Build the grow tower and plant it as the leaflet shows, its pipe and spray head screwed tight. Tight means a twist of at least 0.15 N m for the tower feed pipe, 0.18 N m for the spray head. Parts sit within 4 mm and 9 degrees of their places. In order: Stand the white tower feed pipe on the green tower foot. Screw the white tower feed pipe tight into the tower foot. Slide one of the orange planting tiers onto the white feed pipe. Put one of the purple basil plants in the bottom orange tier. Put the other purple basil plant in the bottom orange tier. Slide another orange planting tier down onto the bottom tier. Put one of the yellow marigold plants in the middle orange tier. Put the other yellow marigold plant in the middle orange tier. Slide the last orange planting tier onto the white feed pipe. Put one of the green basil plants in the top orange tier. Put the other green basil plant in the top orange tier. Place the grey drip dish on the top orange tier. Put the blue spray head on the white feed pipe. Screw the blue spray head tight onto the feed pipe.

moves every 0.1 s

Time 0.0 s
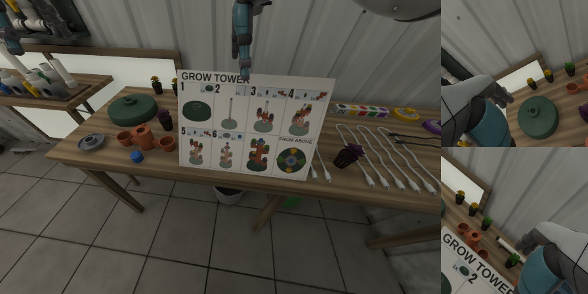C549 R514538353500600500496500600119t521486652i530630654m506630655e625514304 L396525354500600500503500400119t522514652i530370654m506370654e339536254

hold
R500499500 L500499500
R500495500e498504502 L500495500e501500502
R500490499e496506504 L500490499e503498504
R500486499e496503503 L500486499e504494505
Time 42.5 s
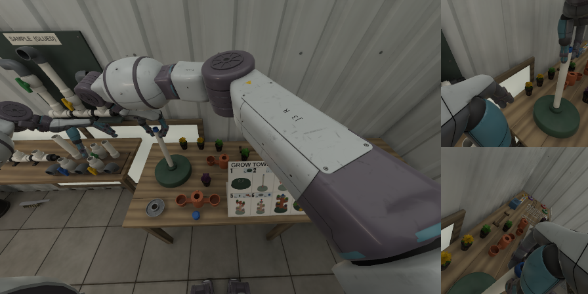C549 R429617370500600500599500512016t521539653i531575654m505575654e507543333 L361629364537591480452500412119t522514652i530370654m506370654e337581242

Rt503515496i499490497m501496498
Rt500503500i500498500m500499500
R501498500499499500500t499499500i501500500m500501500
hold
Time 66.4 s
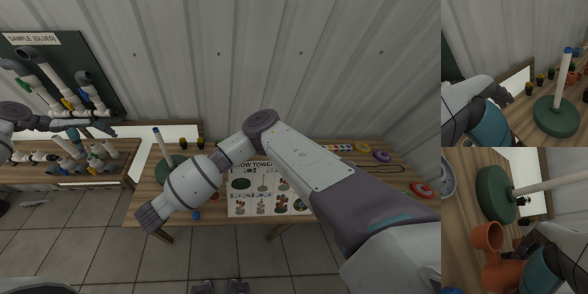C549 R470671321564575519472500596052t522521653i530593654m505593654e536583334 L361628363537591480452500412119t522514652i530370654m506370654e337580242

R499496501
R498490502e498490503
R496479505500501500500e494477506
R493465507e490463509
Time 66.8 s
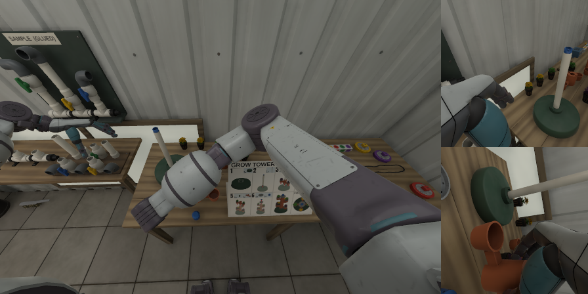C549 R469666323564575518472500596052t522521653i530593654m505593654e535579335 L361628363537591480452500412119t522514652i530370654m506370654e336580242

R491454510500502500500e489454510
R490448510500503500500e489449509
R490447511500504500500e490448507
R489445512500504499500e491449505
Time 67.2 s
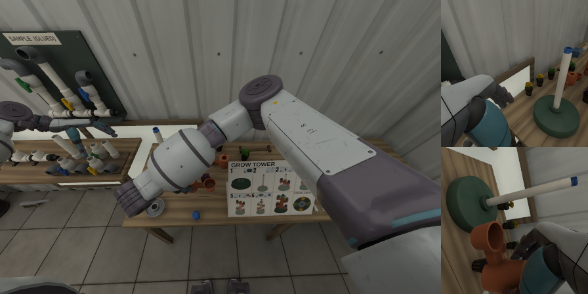C549 R466646327564575516476500597052t522521653i530593654m505593654e532560339 L361628363537591480452500412119t522514652i530370654m506370654e337580242

R489446512499504499500e492451503
R489446512500503499500e494452501
R489446513500503500500e495453499
R488447514500503500500e496456497
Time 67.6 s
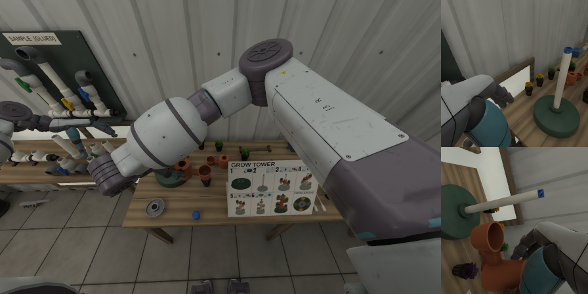C549 R461624332565575513480500598052t522521653i530593654m505593654e529540339 L361628363537591480452500412119t522514652i530370654m506370654e337580242

R485450518500504500500e495461496
R480454523500504500500e492468495
R476459527500504500500e490475495
R473463531500503499500e487480494
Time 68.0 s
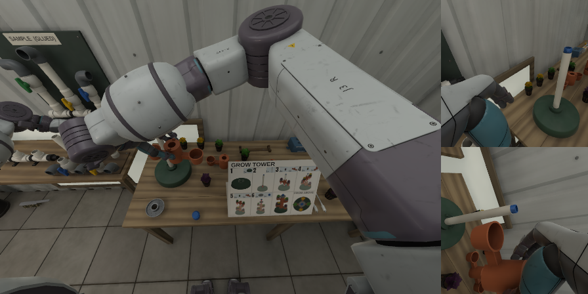C549 R453606341566575509486501599052t522521653i530593654m505593654e527527338 L361628363537591480452500412119t522514652i530370654m506370654e337580242

R472464533501503499500e485484493
R471465533501503500500e484489493
R471469534501503500500e482495494
R469474536501503500500
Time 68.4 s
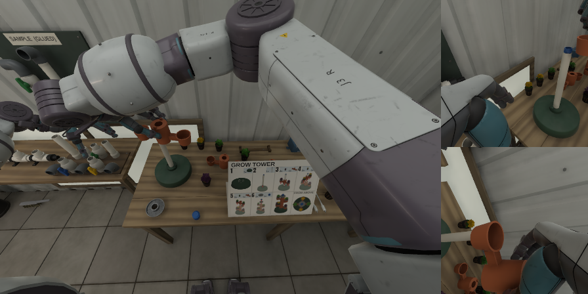C549 R442593354567574506491501600052t522521653i530593654m505593654e520523335 L361629363537591480452500412119t522514652i530370654m506370654e337580242

R468482538501503500500e474507493
R467490538501502500500e472516492
R472500532501501500500
R480504523
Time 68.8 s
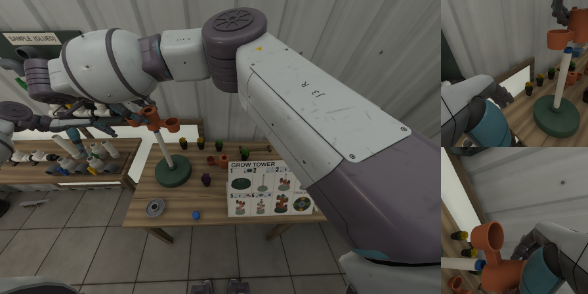C549 R430590368567574503494501600052t522521653i530593654m505593654e509527332 L361629363537591480452500412119t522514652i530370654m506370654e337580242

R490503513501500501500
R497502505
Rt501526495
R500501500501499500500
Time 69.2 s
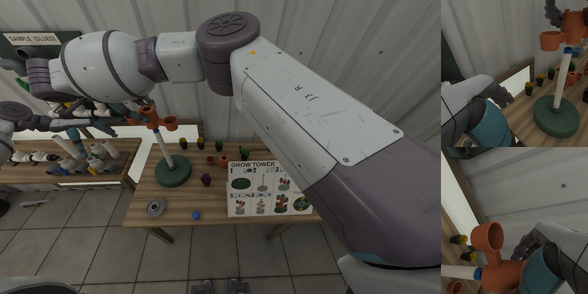C549 R428591370566575504494500600052t521521653i530593654m505593654e506528331 L361628364537591480452500412119t522514652i530370654m506370654e337581242

hold
hold
R500501499
R500503499500501500500e500509502
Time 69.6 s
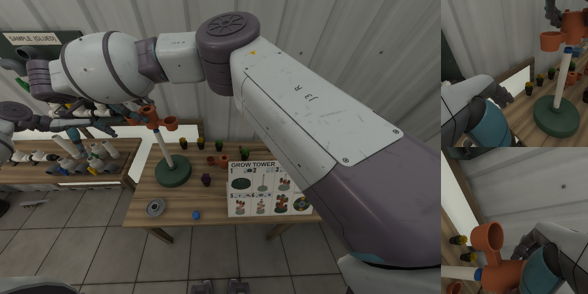C549 R428591370567574504494500600052t521521653i530593654m505593654e506528331 L361629363537591480452500412119t522514652i530370654m506370654e337581242

R501507499e500516502
R500511499500501500500e500519502
R500511499
R500516499500501500500
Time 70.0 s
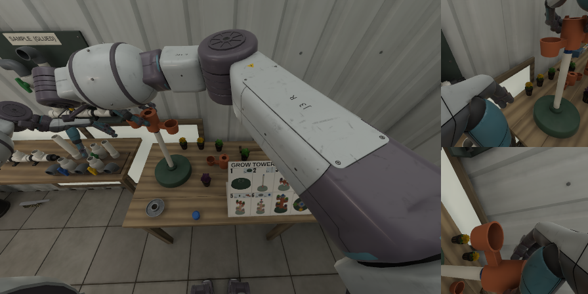C549 R428595370567575503495500600052t521521653i530593654m505593654e506534332 L361629363537591480452500412119t522514652i530370654m506370654e337580242

R500517499
R500519500
R500525500e499525501
R500533500e499532500
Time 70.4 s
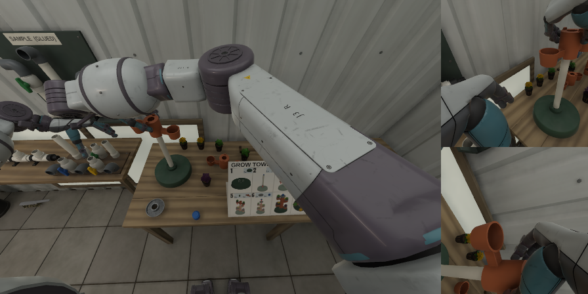C549 R428604370566575503496500600052t521521653i530593654m505593654e506540332 L361628364537591480452500412119t522514652i530370654m506370654e337580242

R500541500e499542499
R500545501e499542497
R500549500e499547496
R500549499e499545494
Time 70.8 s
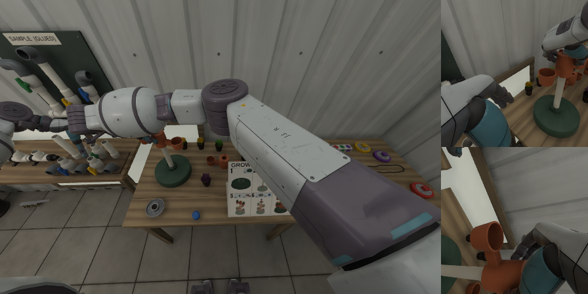C549 R428622370567575503496500600052t521521653i530593654m505593654e505557331 L361629363537591480452500412119t522514652i530370654m506370654e337580242

R500548499e499546491
R500547500e499546489
R500548500e498548486
R500549499e498544485
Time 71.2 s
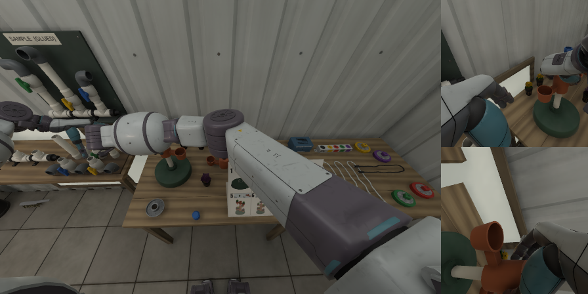C549 R428642370567575503496500600052t521521653i530593654m505593654e505576327 L361629363537591480452500412119t522514652i530370654m506370654e337580242

R500548500e497542483
R500547500e496536484
R501544499e496531485
R501537500e496527485
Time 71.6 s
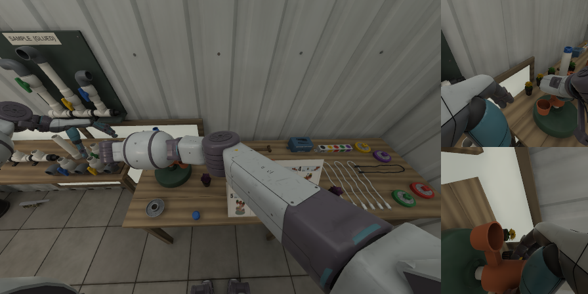C549 R428660370567574503496500600052t521521653i530593654m505593654e503591320 L361628363537591480452500412119t522514652i530370654m506370654e337580242

R500526500e497521487
R500518499e497513492
R500510500e499506497
R500505500
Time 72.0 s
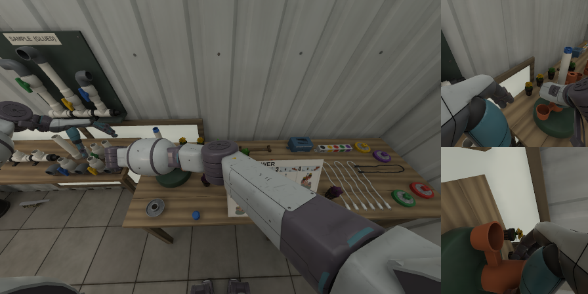C549 R428666370567575503496499600052t521521653i530593654m505593654e502597316 L361628364537591480452500412119t522514652i530370654m506370654e337581242

hold
R500502500
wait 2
R500502500
Re500506497
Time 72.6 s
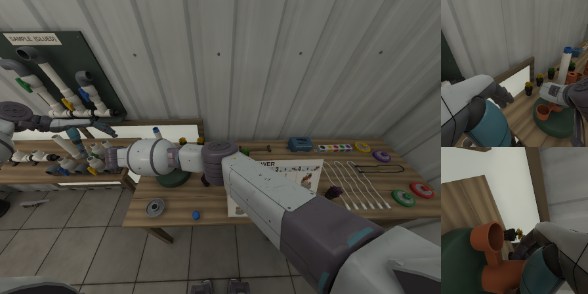C549 R428666370566575504496499600052t520521653i530593654m505593654e502597316 L361629364537591480452500412119t522514652i530370654m506370654e337581242

Re501515492
Re501523487
Re500526484
Re499526482
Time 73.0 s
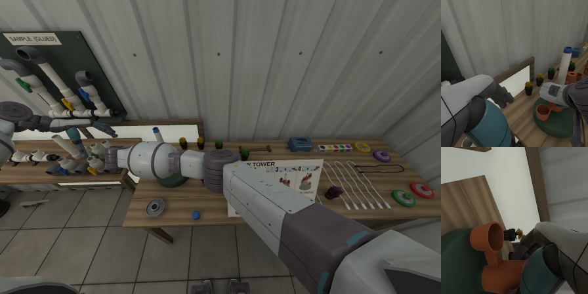C549 R427666370566575503496499600052t520521653i530593654m505593654e502604312 L361629363537591480452500412119t522514652i530370654m506370654e337581242

Re498525481
Re496524480
Re495523479
R501503500e494520479
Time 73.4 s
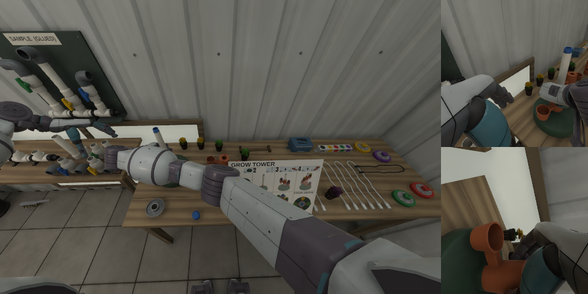C549 R427666370566575503496499600052t520521653i530593654m505593654e501613304 L361628363537591480452500412119t522514652i530370654m506370654e337580242

Re496513485
Rt504526495m501490498
hold
hold
